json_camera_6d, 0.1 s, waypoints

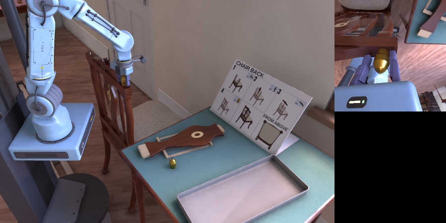R -181 -129 1227, 0 78 62, 77 40 -50, 44. Base. Camera 1645, 0 -78 -62
{"arm": {"position": [-0.181, -0.129, 1.227], "rotation": [0.642, -0.475, 0.602, 0.767, 0.400, -0.503], "gripper": 0.044}, "base": [0.000, 0.000, 0.000]}

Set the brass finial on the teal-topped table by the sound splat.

{"arm": {"position": [-0.181, -0.129, 1.227], "rotation": [0.637, -0.477, 0.605, 0.771, 0.397, -0.498], "gripper": 0.004}, "base": [0.000, 0.000, 0.001]}
